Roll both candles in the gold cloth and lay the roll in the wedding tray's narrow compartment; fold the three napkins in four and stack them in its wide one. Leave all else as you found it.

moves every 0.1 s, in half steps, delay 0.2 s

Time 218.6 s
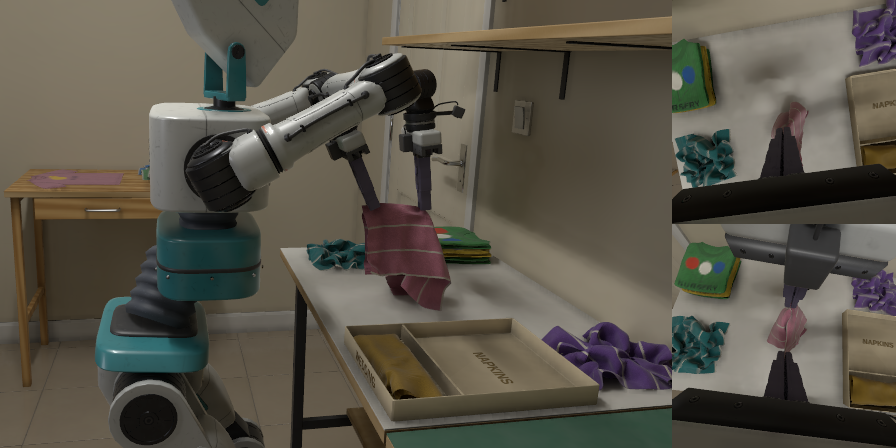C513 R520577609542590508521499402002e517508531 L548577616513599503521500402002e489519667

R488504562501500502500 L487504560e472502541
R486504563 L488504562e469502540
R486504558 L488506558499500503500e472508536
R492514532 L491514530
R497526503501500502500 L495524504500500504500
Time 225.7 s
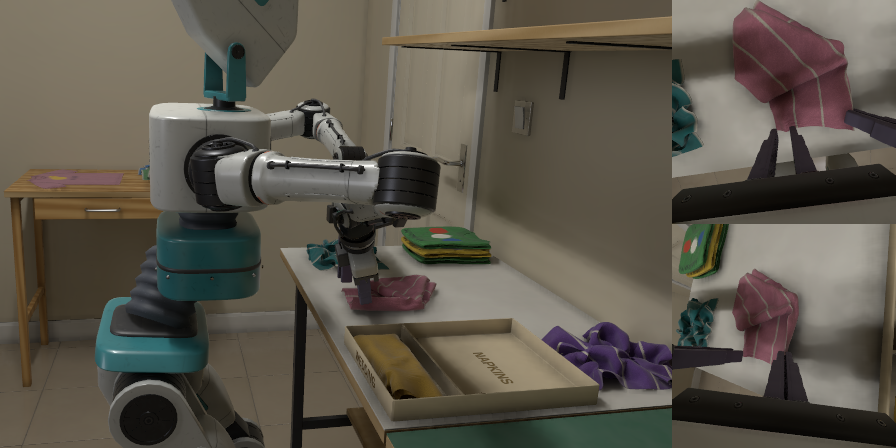C513 R516621583515584553519550416002e521540478 L506620612500600500522500402022e483537682

L499524498
L499524498500502500500
L500520500
L498512501
hold
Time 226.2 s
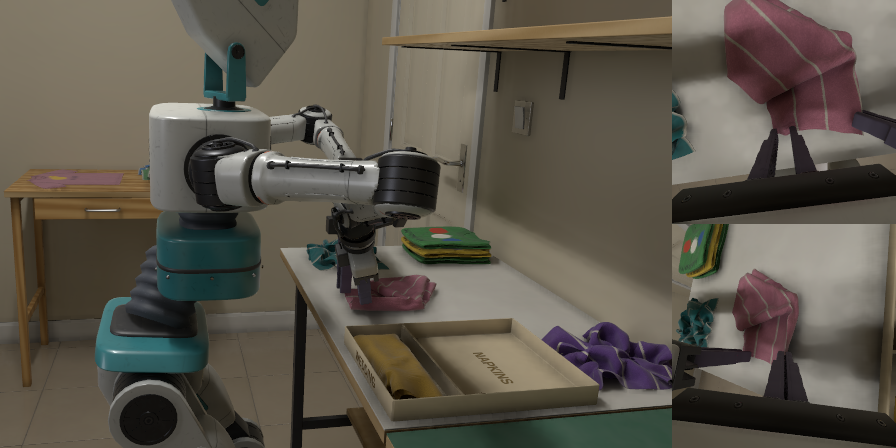C513 R516621583515584553519550416002e521540478 L506627612500600500521500402022e484541681

hold
L500500500500500500497
L500500500500500500509
L500502500
L500504500
L500504500
L500504500
L500506500
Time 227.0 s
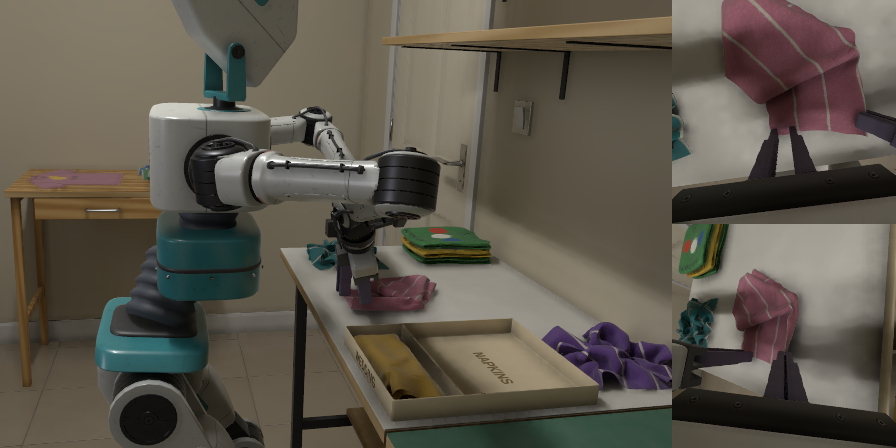C513 R516621583515584553519550416002e521540478 L506628612500600500521500402021e484541681

L500506500
hold
L500506500500500500496
L500504500
L499504498
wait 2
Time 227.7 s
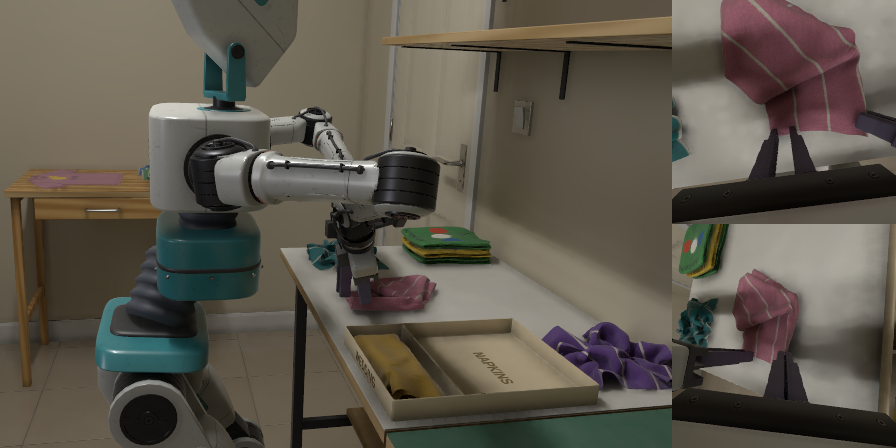C513 R516621583515584553519550416002e521541478 L506628612500600500521500402020e484542682

hold
L500504500501500502496
hold
L500504500500500500496
hold
L498506501501500502497
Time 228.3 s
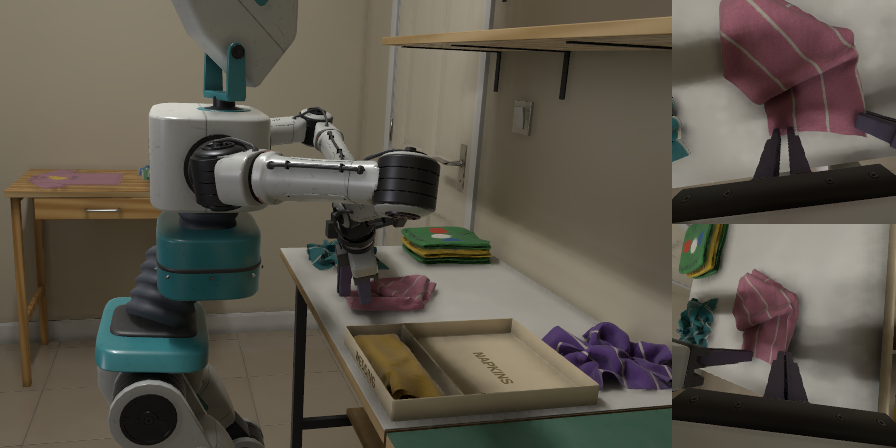C513 R516621583515584553519550416002e521540478 L506628612500600500521500402013e485542681

L499504498
hold
hold
L499506498
L499504498
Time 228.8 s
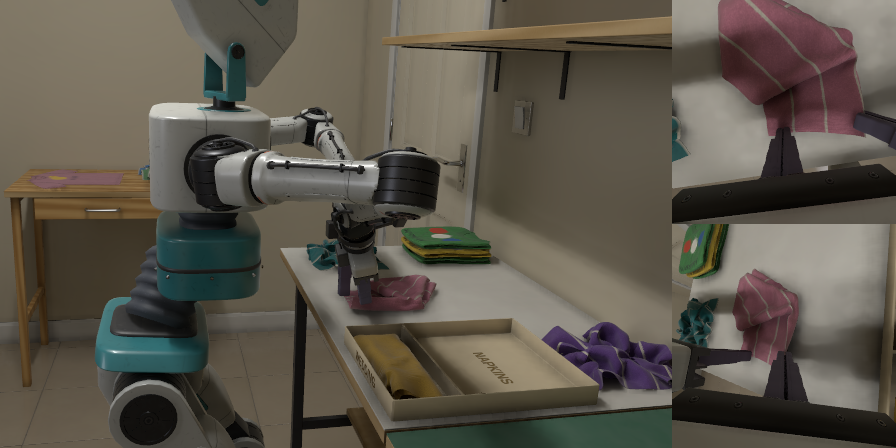C513 R516621583515584553519550416002e521541478 L506628611500600500521500402001e485542681

hold
hold
hold
hold
hold
hold
hold
L498506501
hold
hold
L500504500
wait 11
L498506501
hold
L498504501
hold
hold
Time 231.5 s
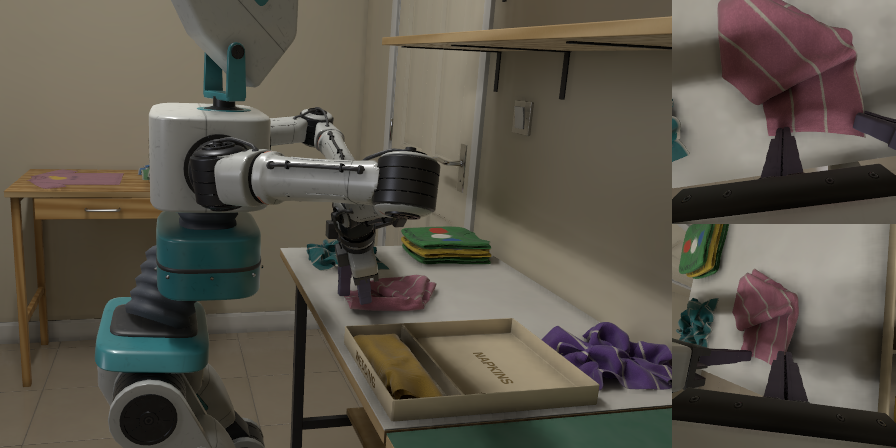C513 R516621583515584553519550416002e521540478 L506628611500600500521500402001e485542681

hold
hold
hold
hold
L500506500
hold
L498504501
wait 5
L500506500
hold
hold
L498504501
hold
hold
hold
L500506500
hold
hold
hold
hold
L498504501
hold
hold
L500498500
L498494501498498501500
L500492500
L498488501498500501514
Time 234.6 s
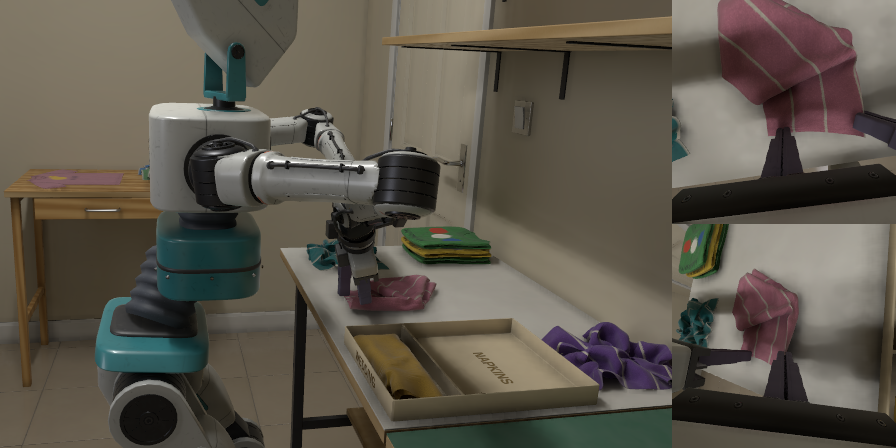C513 R516621583515584553519550416002e521541478 L506628611500600500521500402000e485542681

L497488503500500500500
L494488507500500500528
L493488509
L496490511
L498494505
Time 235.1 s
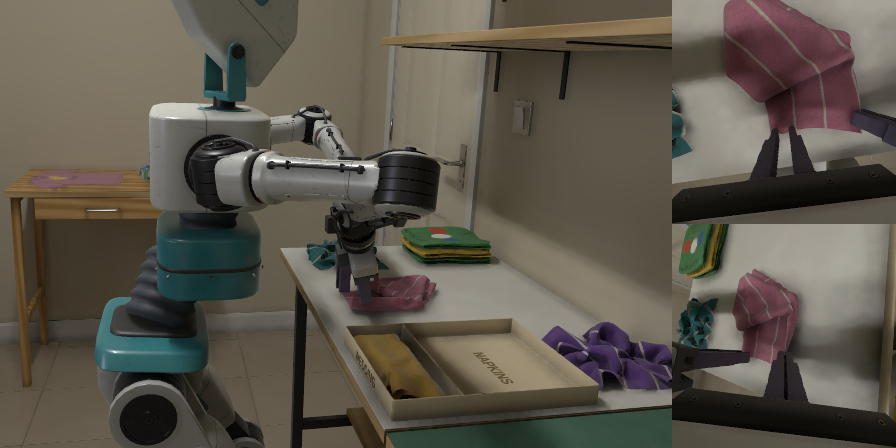C513 R516621583515584553519550416002e521540478 L505624612500600499521499402028e483540683

hold
L500500500
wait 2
L502506499
L506510498
L506512498499500498500
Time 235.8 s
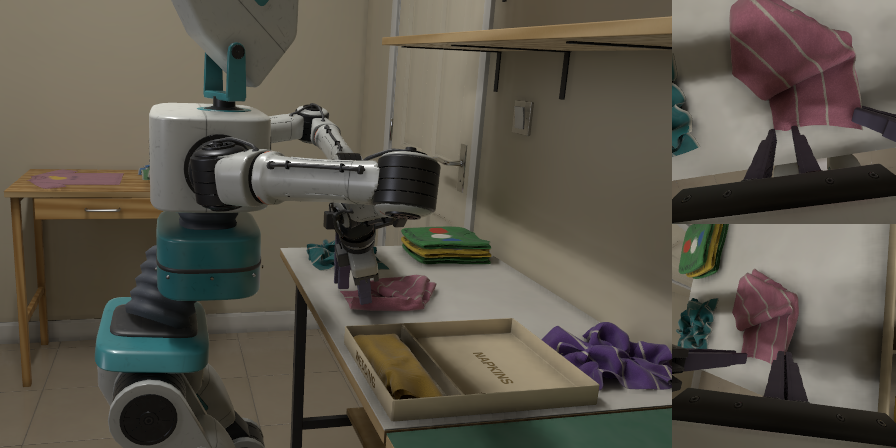C513 R516621583515584553519550416002e521540478 L504623613500600499521499402028e482540684

L505512496499500498503
L505512496
L506512498
L504508498
hold
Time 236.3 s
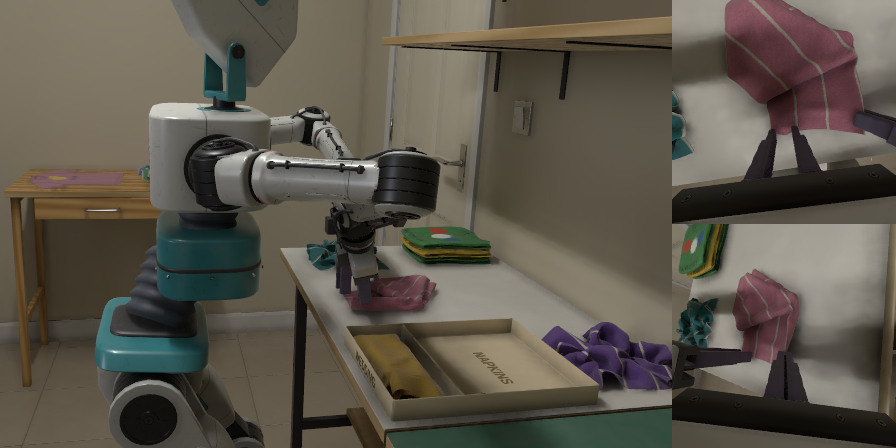C513 R516621583515584553519550416002e521540478 L506626612500600499521499402032e483542683

hold
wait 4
L500504500
hold
L500504500498500501500
hold
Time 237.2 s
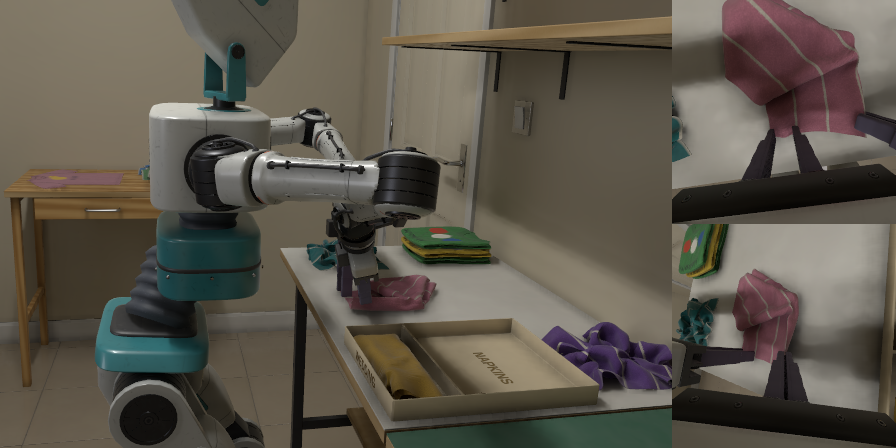C513 R516621583515584553519550416002e521540478 L506628612500600499521499402031e484542682

L500504500
hold
hold
L500506500500500500495
hold
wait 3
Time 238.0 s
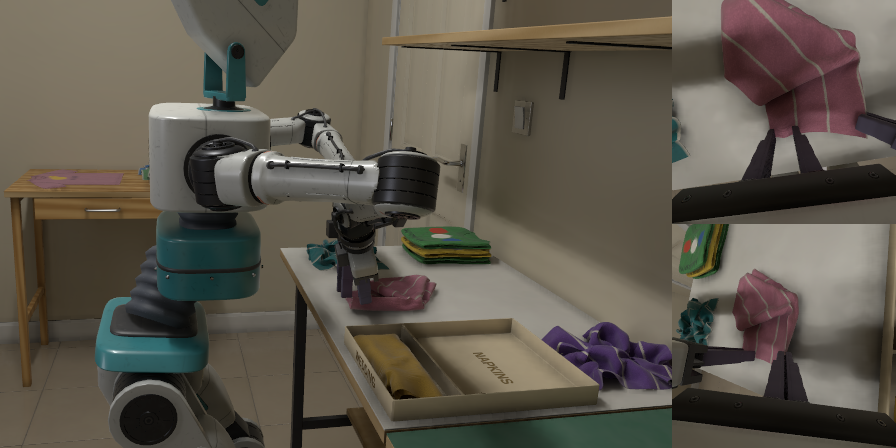C513 R516621583515584553519550416002e521540478 L506628612500600498521498402031e484543683

hold
L498504501500500500495
hold
L498506501
R500500500
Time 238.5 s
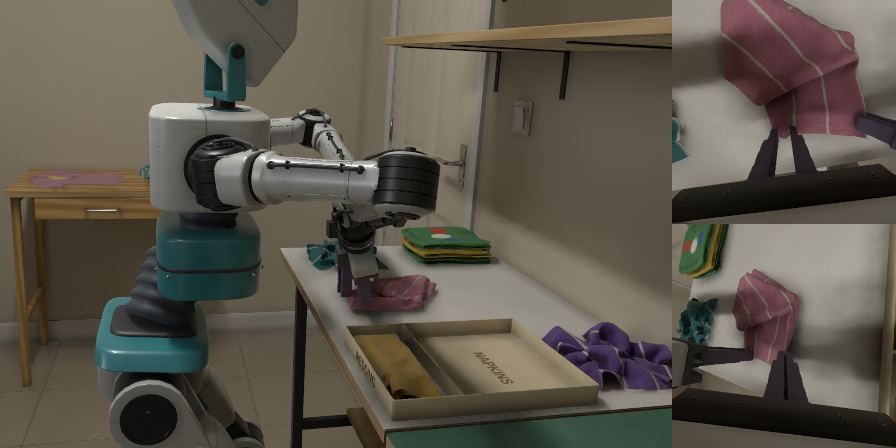C513 R516621583515584553519550416002e521541478 L506628612501600498521498402022e484543683

L498506501500500500495
hold
hold
L499508503501500502500
L499506503501500502495
hold
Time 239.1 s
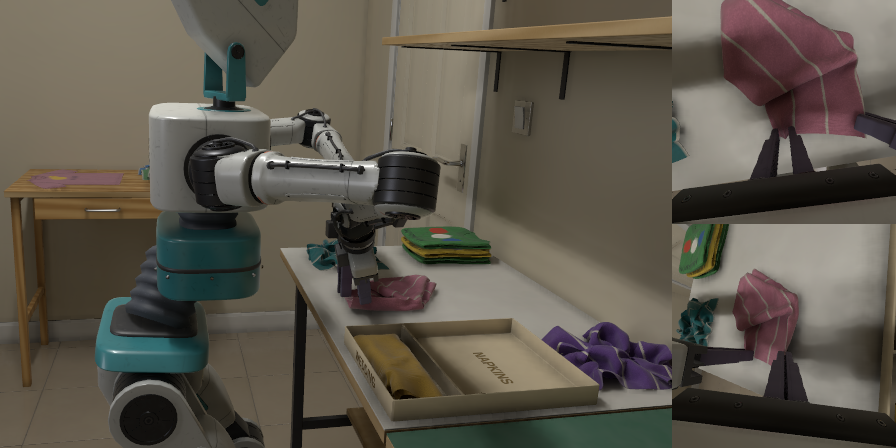C513 R516621584515584553519550416002e521541478 L506628612501600498521498402018e483543683

hold
L497508503
L499508503501500502496
hold
L498506505
hold
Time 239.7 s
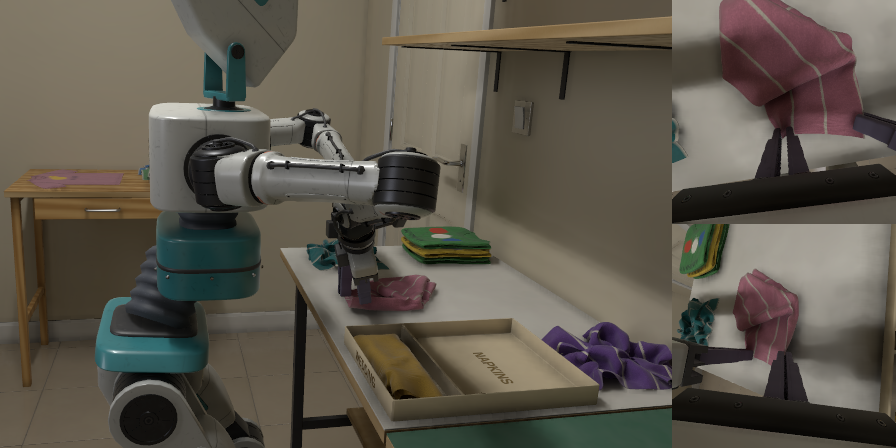C513 R516621584515583553519551416002e521541478 L507628612501600498521497402010e483543683

L498508505503500501497
hold
L496506506
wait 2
L498508505
hold
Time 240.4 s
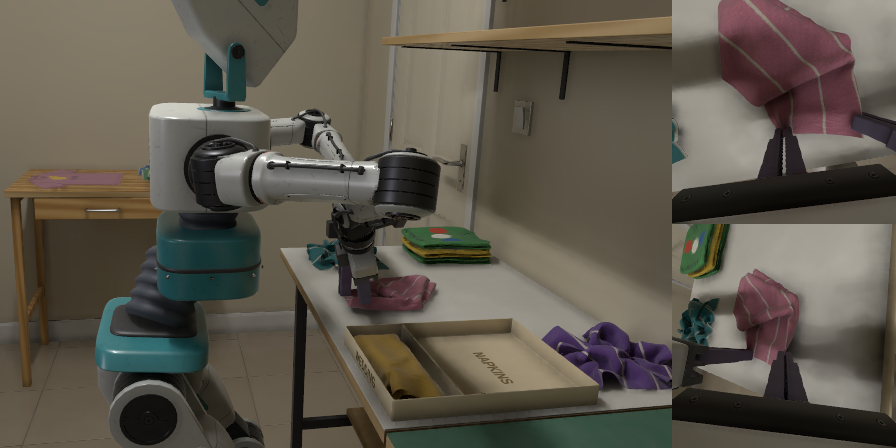C513 R516621584514583553519551416002e521541478 L507628611501600497521497402006e484543683

hold
hold
hold
hold
hold
hold
hold
L497506508
hold
L498508505
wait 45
L499504503500500500500
L498506505503500501500
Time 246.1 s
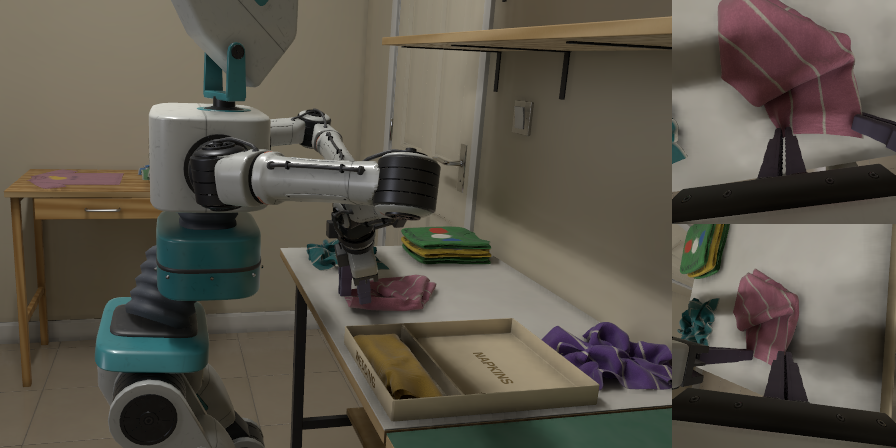C513 R516621584514583553519551416002e521541478 L507628611501600498521497402006e484543682

L497506508
L497506508503498501500
hold
hold
hold
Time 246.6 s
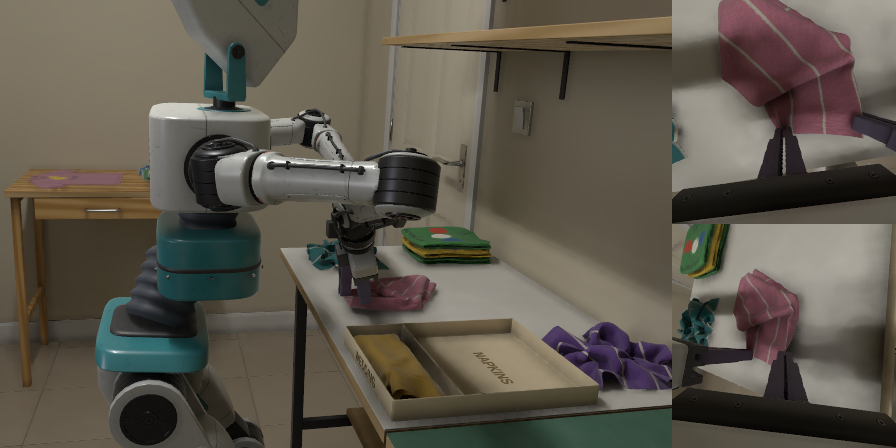C513 R516621584514583553519551416002e521541478 L507628611501600497521497402006e483543683

hold
hold
hold
hold
hold
hold
hold
L497504508
L497502508
L498502505
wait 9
L500500500500500500500
hold
L499502503500500500495
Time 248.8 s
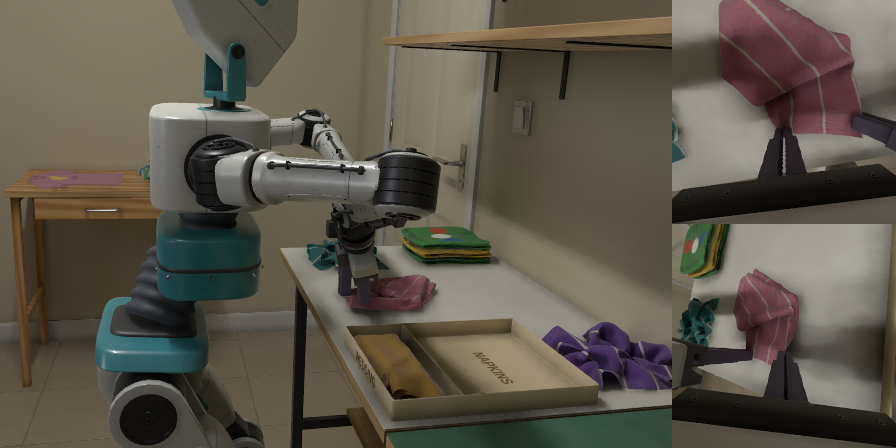C513 R516621584514583553519551416002e521541478 L506628611501600497521497402006e483543683

L499502503
L500500500500500500500
hold
hold
hold
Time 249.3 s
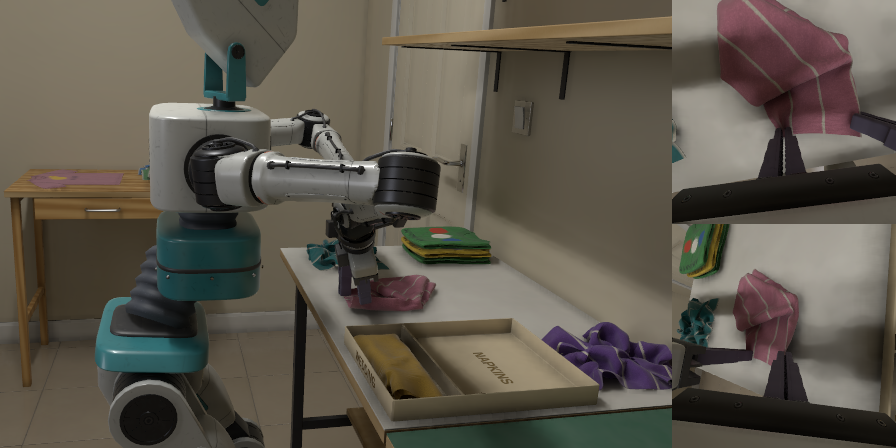C513 R516621584514583553519550416002e521541478 L507628611502600496521495402003e483543683

hold
L499502503502500499510
L499502503502500499507
hold
L499500503501500502500
L501500502
hold
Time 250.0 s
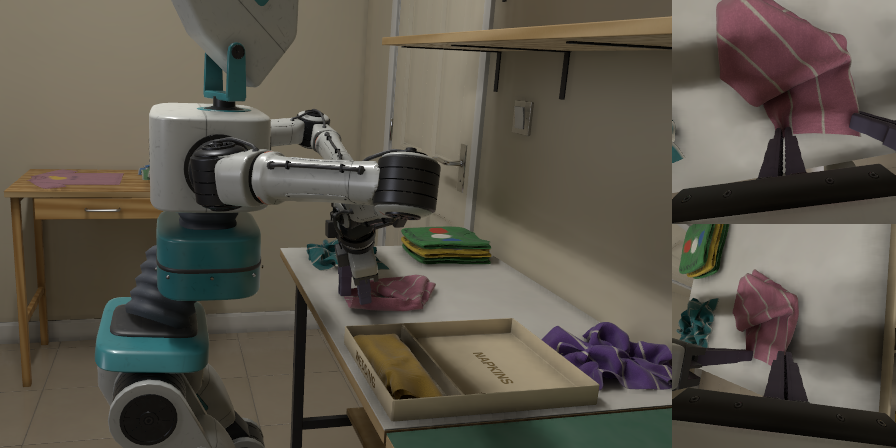C513 R516621583515584553518550416002e521541478 L506628611502600496521496402012e483543683

L500500500500500500497
hold
hold
hold
hold
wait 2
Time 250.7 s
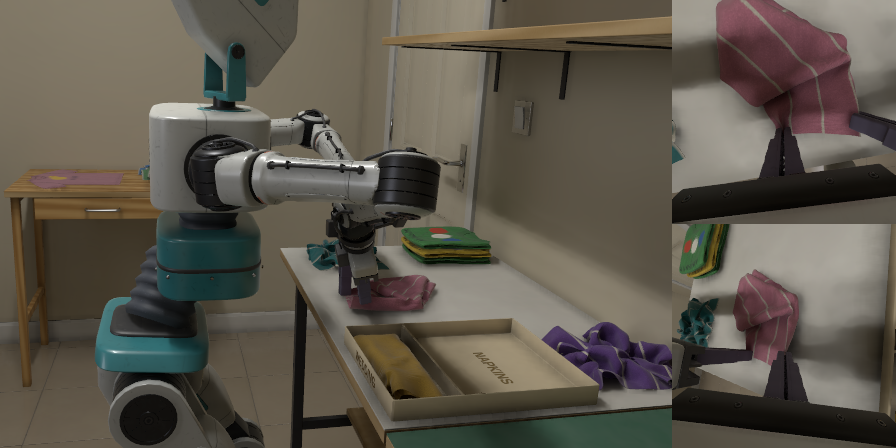C513 R516621584515583553519550416002e521541478 L507628611502600495521495402003e483543683

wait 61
R501490497 L500488509508498503500
R501480497 L499474513511498504500
R502478495499502498500 L498468512508500503500
R501478493 L498468512507500501500
R503478492 L500466511507498501500
R503478492 L500468509508498503500
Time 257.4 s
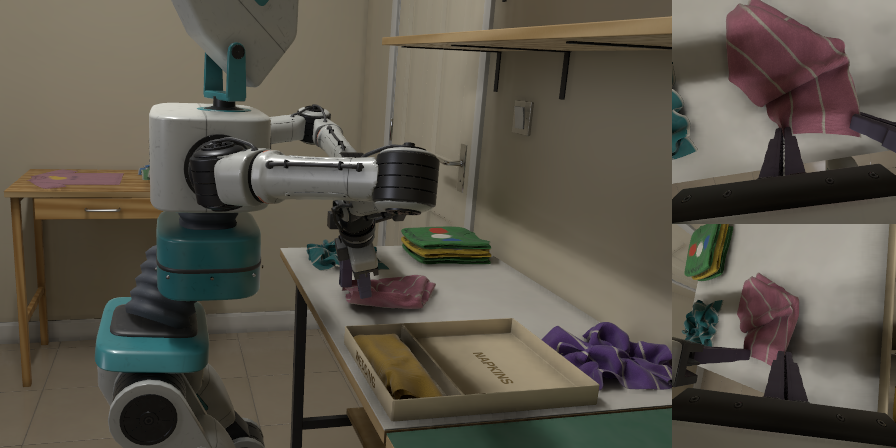C513 R516617584515583554518551416002e520539477 L507622612500600499521499402004e484540682

R503486492 L498480510
hold
hold
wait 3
R505478491495502498500 L505476496503500501500
R506454489493502499500 L511452484500500500500
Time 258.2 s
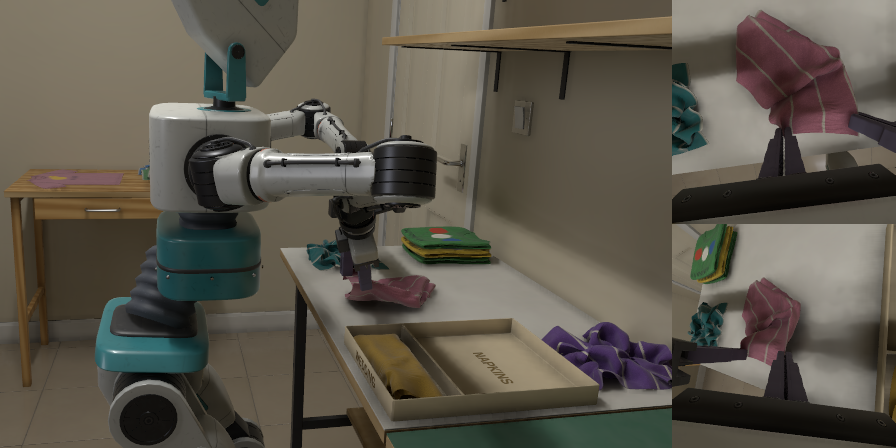C513 R516613584515583554518551416002e519536476 L507616612499600501521502402004e484537681

R507442486 L513440484
R510440489e479458483 L512440488502500499495e504464485
R513442490 L513442490e504464483
R513442490 L512444488e503468486
R510444489 L512444488
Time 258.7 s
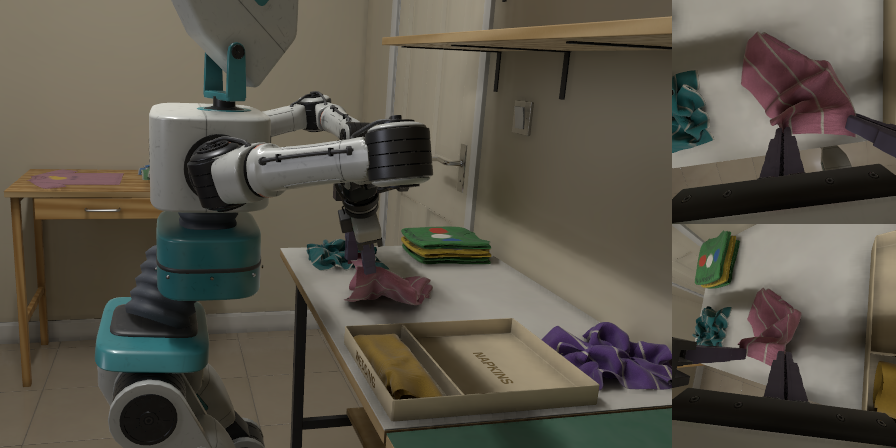C513 R518602581516584551518549414002e516528474 L509605609500600501521501402003e485531679

R512444488 L513442490
R513444490 L511442491
R511446491 L511448491
R507466495 L506468493
hold
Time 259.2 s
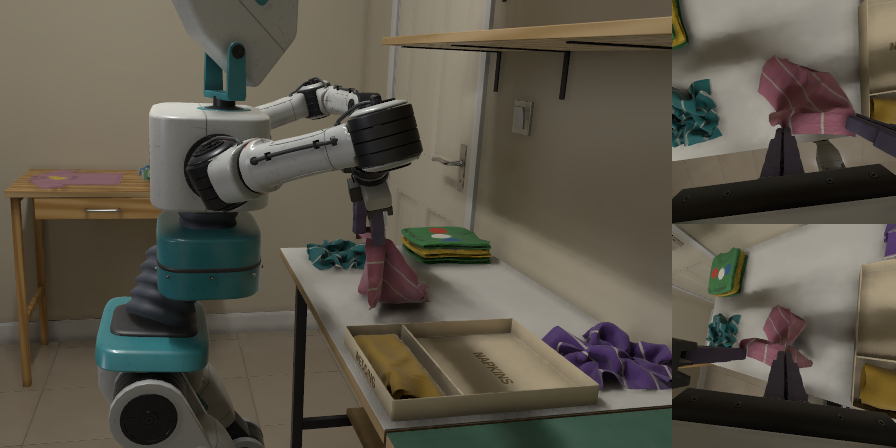C513 R521586579516584551518549415002e511523469 L513589606500600502521502402002e485523675

hold
hold
hold
hold
hold
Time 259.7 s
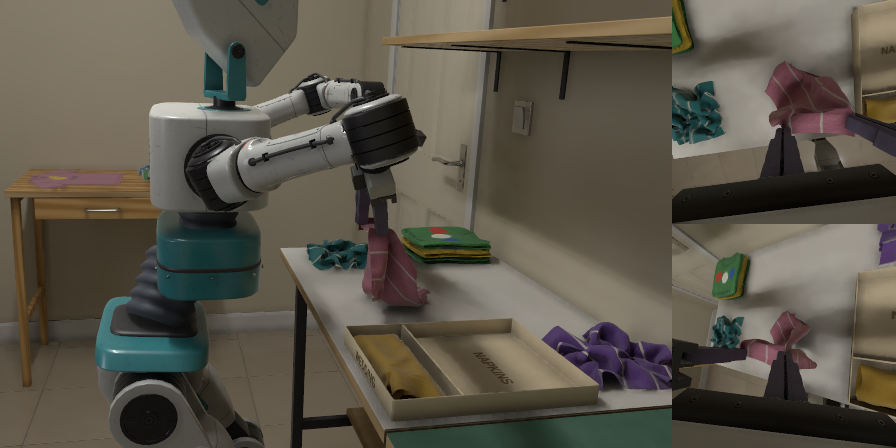C513 R522582578516584551518549414002e510522468 L513585605500600502521502402002e486521674

hold
R494524502 L496522502
R490546507 L491544504498500501500
R489554509503498501500e511514510 L490552507
R489554509 L489550505497500499500
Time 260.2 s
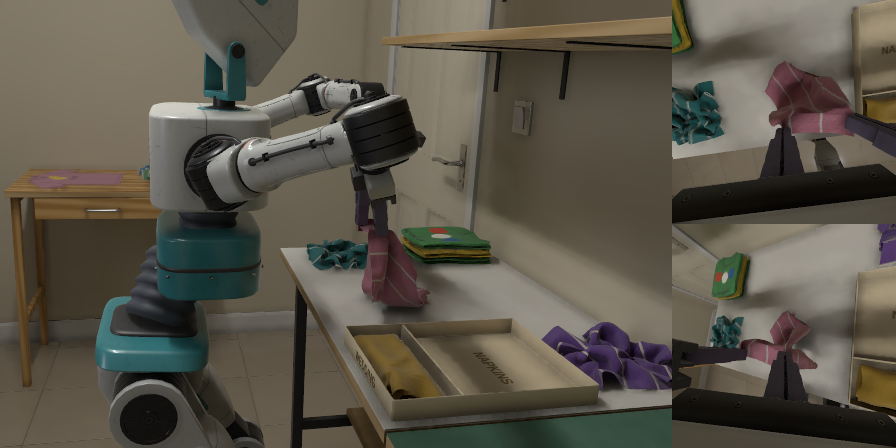C513 R522584578516584551518548414002e510522469 L513587605500600502521502402002e486522674

R486552508 L488550503e497518512
R485552511 L490550507
R485542522 L487542521
R484534533 L484534533498500501500
R482530538 L482530538
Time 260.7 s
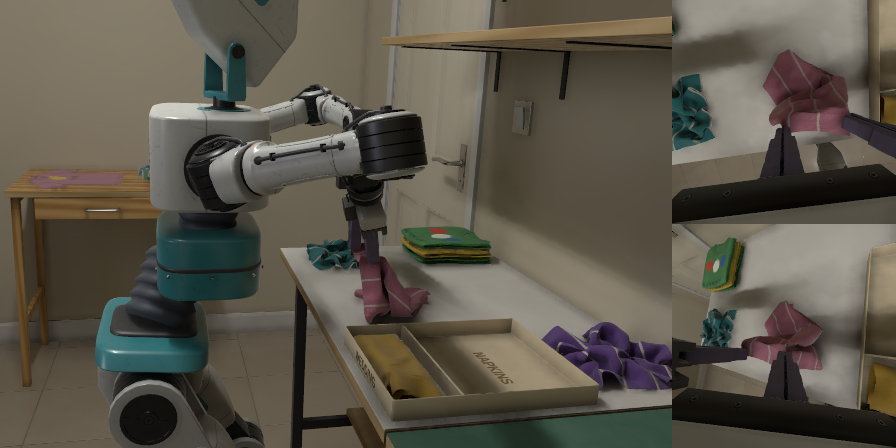C513 R518599581515584552519549415002e515527472 L510601607500600500521500402002e485529677

R482530538 L482530538
R482528538 L482530538
R483530540e525512552 L483530540
R485532541 L484532539
R487532541 L487534541
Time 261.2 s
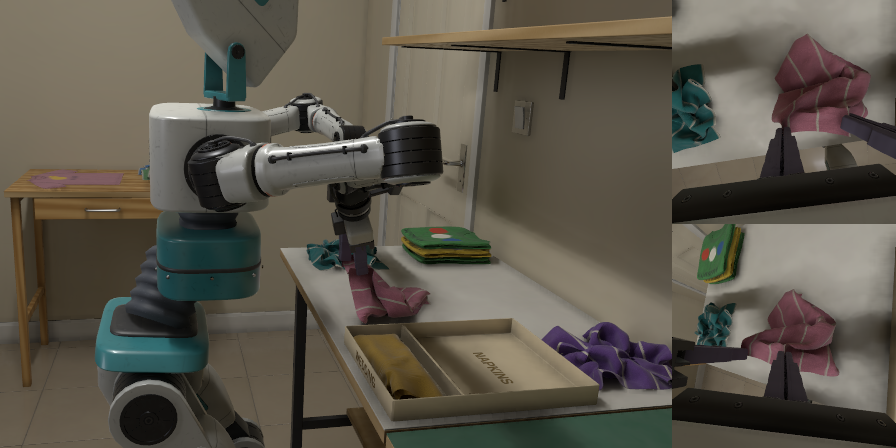C513 R513608590515584552518549415002e523531486 L505609617500600500521500402002e478534687

R487534541 L488532542
R487534541 L488534542e464508529
R487534541 L487534541e465512526
R487532541 L489530540e466516523
R488524533 L489520535e470510517
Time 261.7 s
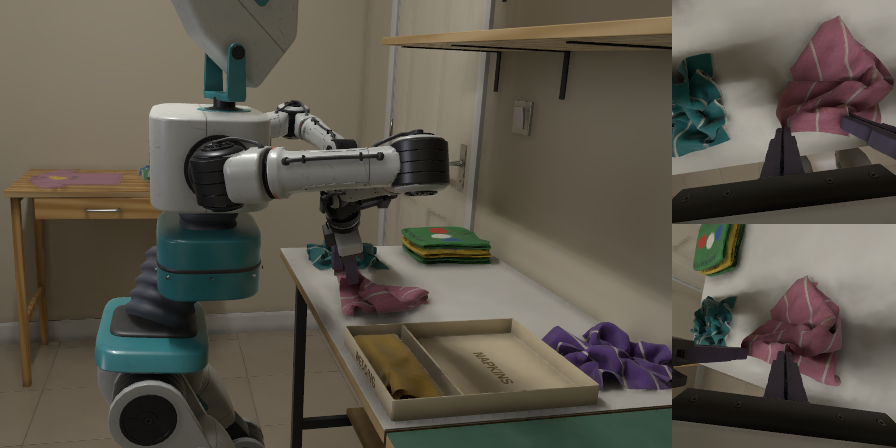C513 R510617602515584552518549415002e528537501 L501619628499600499521500402002e469539695

R490516528 L489510529
R491510526 L491502524
R492508523 L492500523
R495506513 L496500515
hold
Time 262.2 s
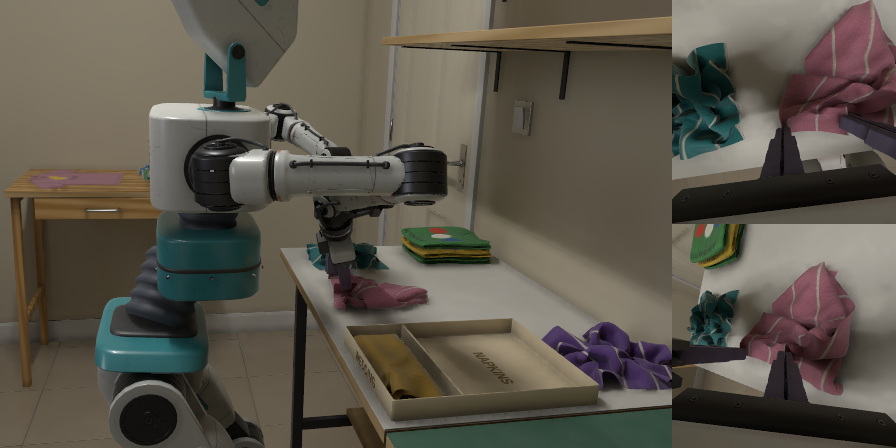C513 R507623611515584552519549415002e530543512 L499623637500600499521500402002e461541700

R500500500
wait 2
R500500500500500500510
R499498498500500500509
hold
R501498497503500501514
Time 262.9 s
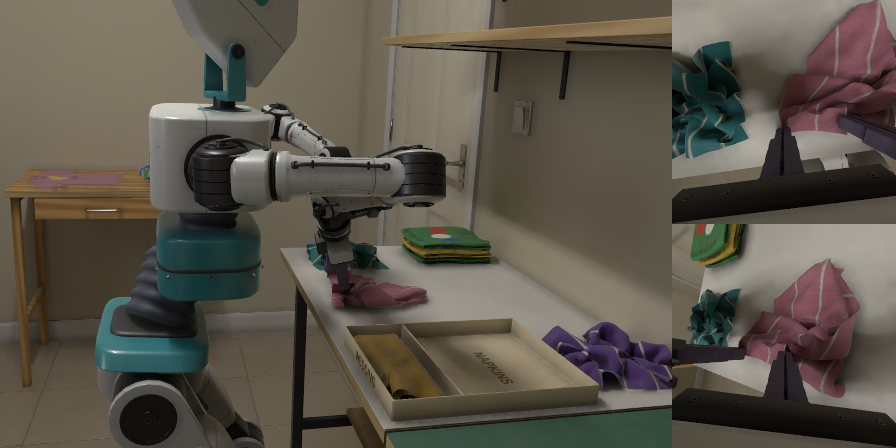C513 R506623613515584552519549415002e530544514 L498623639500600500521500402002e459542701

R501498497
R499496498500500500510
R498482490
R496468480500500500505
R495464474
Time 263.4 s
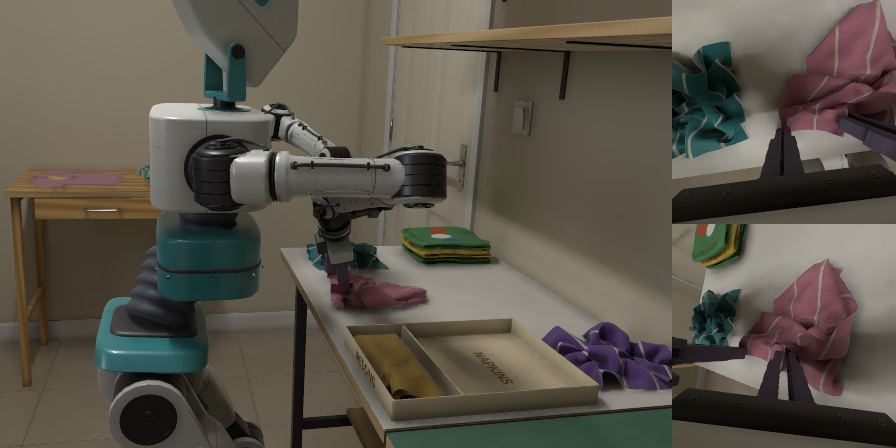C513 R506623612515584553518550416021e530544513 L498623639500600500521500402002e459542701

R497466473498498501500
R495478474487492501500
R493490473477488501504
R492496471473484503500e491448519
R494498470473484503500
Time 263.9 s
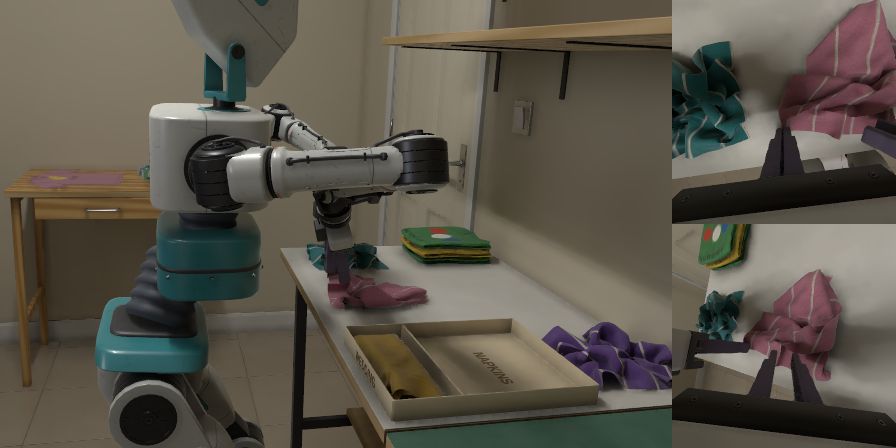C513 R505615605513585550520547414026e529536507 L498623638500600500521500402002e459542701

R494498470473484503500
R491498469471484504500
R491512469467492505500
R494530470466504506500
R494538470466508508500
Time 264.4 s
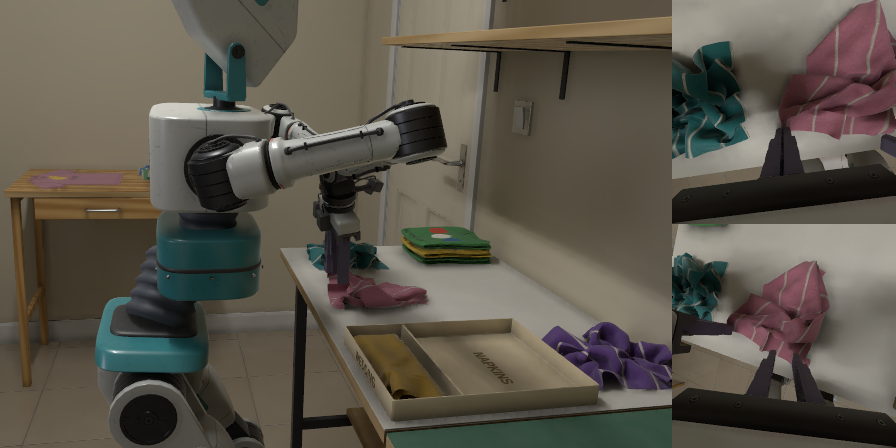C513 R503614597505596528533525409030e527526512 L498623639500600500521500402002e459542701

R494534470468508507500
R496520480480504504500
hold
hold
hold
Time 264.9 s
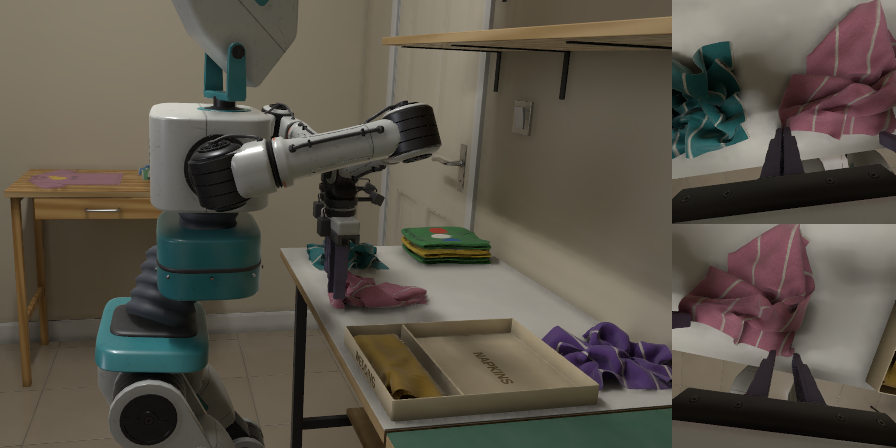C513 R501621590499600500528500404030e526527524 L498623639500600500521500402002e459542701

R500512500
R498524501
R497528499
R497524499
R498516501
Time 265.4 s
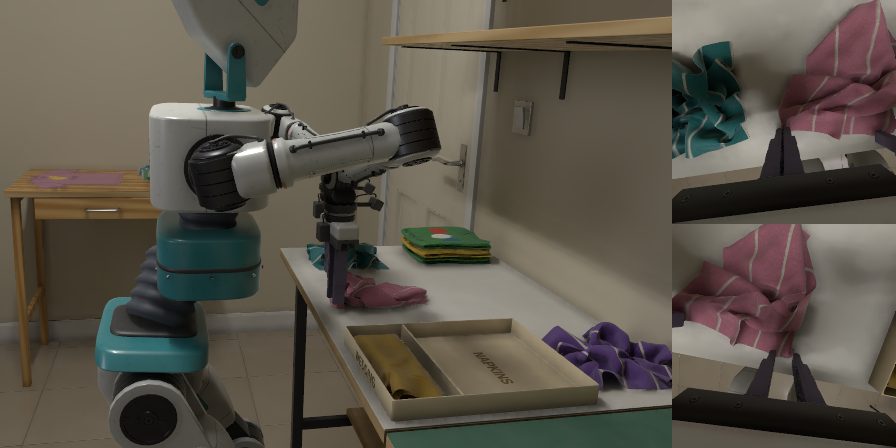C513 R501625590500600500528500404030e527529525 L498623639500600500521500402002e459542701

R500506500499500498500
hold
hold
hold
hold
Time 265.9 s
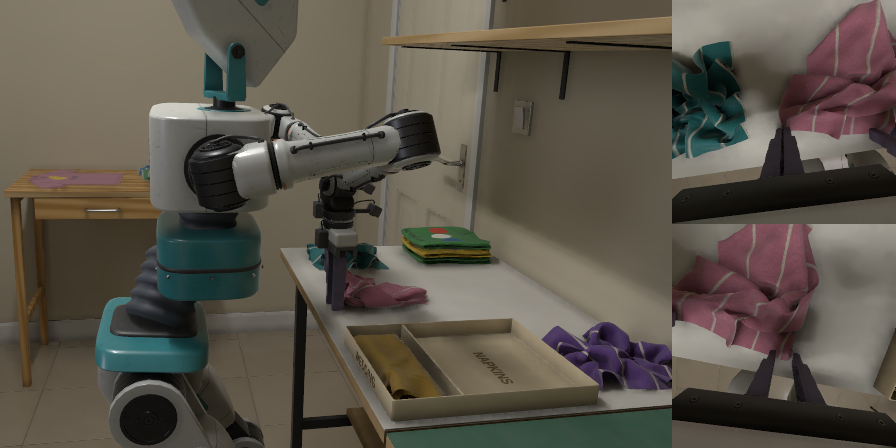C513 R501627590500600500528500404030e527530526 L498623639500600500521500402002e459542701

R500502500
R500504500
R500506500
R500508500
R500508500
R500508500500500500503 L500502500
R500508500500500500503
R500506500499500503497
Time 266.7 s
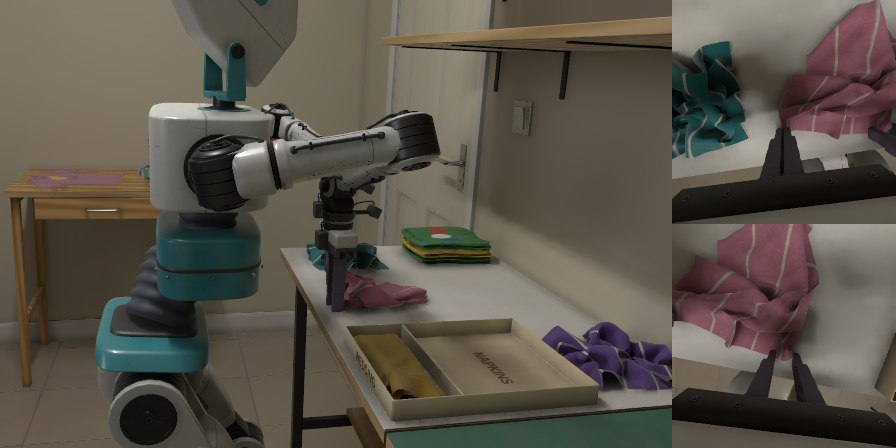C513 R501628590501600500528500404030e527531526 L498623639500600500521500402002e459541701

hold
hold
hold
hold
hold
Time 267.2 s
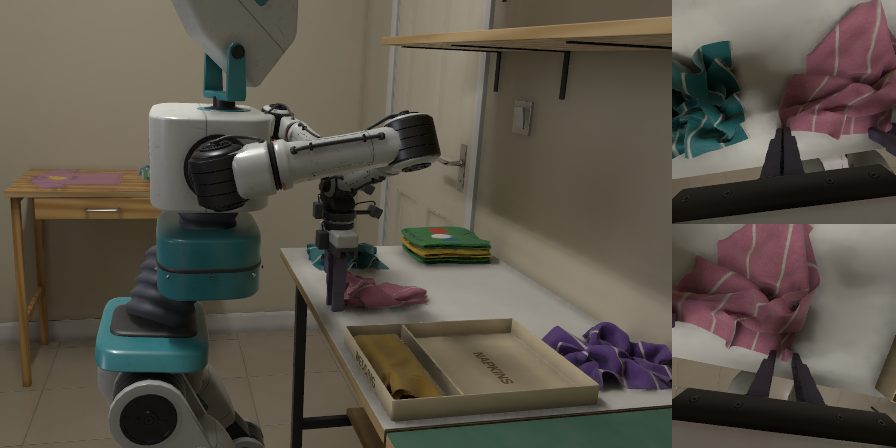C513 R501628590500600500528500404027e527531526 L498623639500600500521500402002e459542701

R499506498500500500495
R499504498
R499504498498500501495
hold
R499506498500500500496
hold
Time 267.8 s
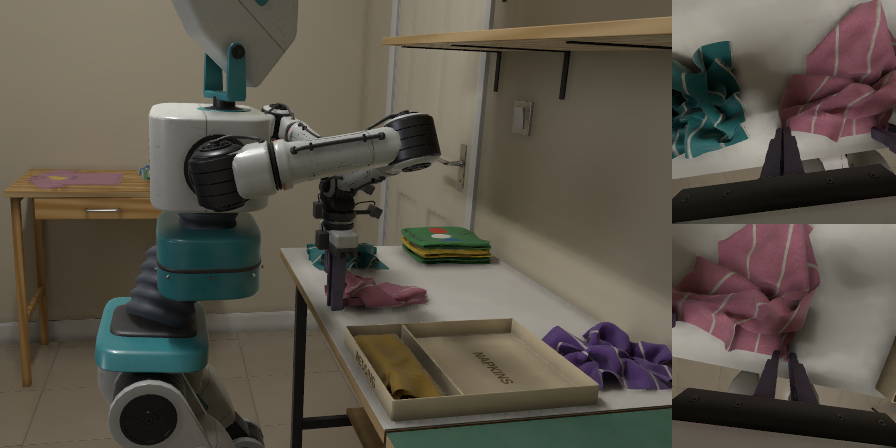C513 R501628590500600501528501404018e527531526 L498623639500600500521500402002e459542701

R499504498498502501495
hold
R500504500498500501497
hold
R498504501500500500495
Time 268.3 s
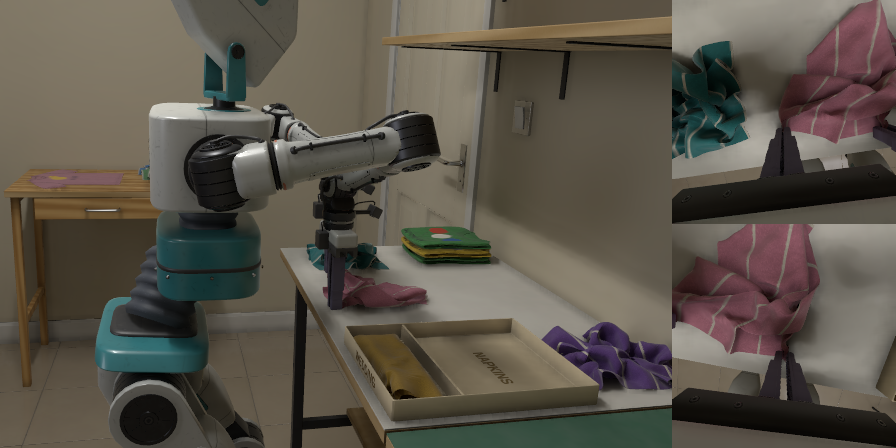C513 R501628590500600500527500404003e527531526 L498623639500600500521500402002e459542701

R498506501
hold
hold
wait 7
R504490498 L501490502
R507474497 L502480504
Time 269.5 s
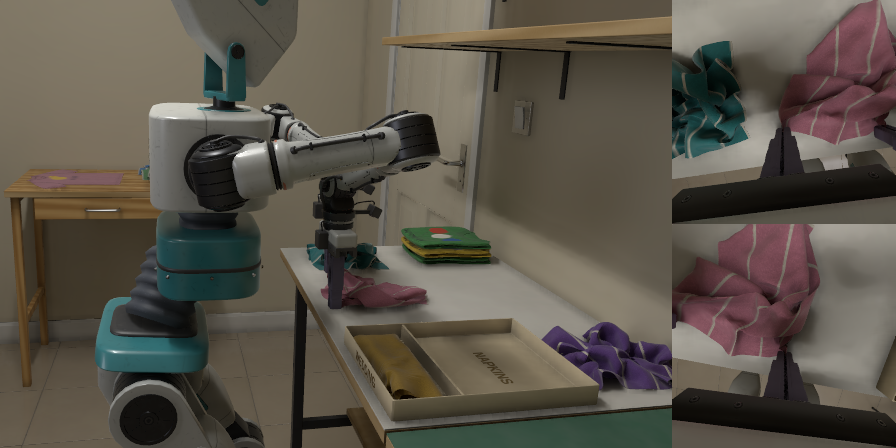C513 R501628590500600500528500404002e527531526 L498623639500600500521500402002e459542701

R512464497 L503476503
R512462497500498500500 L503476501502500499500
R512462497498498501500 L503476501
R511460495 L500474500
R515446489 L503456497
